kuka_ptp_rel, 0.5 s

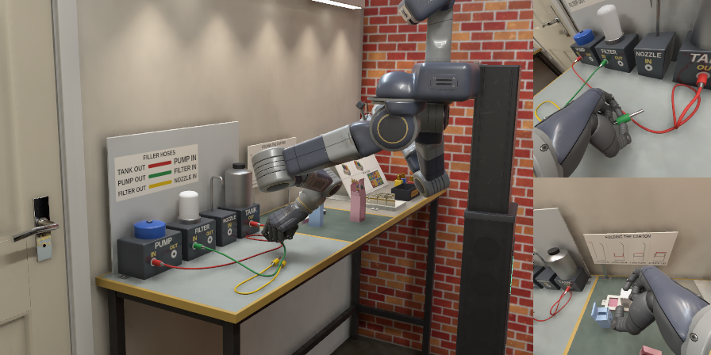R joints 82 44 -37 95 74 -92 13, 444 -418 229, 19 62 -76, 96 -29 0, 19, tips 17 23 106, 17 71 108, 6 43 74, -10 40 66, -21 39 60. L joints 6 67 -109 92 28 -92 149, 463 -12 31, 24 -24 -94, -72 -70 0, 3, tips 18 -33 106, 19 -59 108, 6 -44 65, -10 -40 58, -21 -41 53. Torso joints 628. Base. Camera -215 1529 534, 41 -89 -18, -91 -42 1

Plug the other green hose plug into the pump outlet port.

R: PTP_REL {A1 0.01, A2 -0.09, A3 -0.04, A4 0.02, A5 -0.06, A6 0.04, A7 -0.06}
R: GRIP(19.0)
L: PTP_REL {A1 10.28, A2 4.30, A3 4.37, A4 6.44, A5 5.67, A6 -5.11, A7 -0.48}
L: GRIP(0.0)
L: SET_middle({middle_x 0.0, middle_y -1.0, middle_z -0.5})
L: SET_ring({ring_x -0.9, ring_y -0.7, ring_z -0.7})
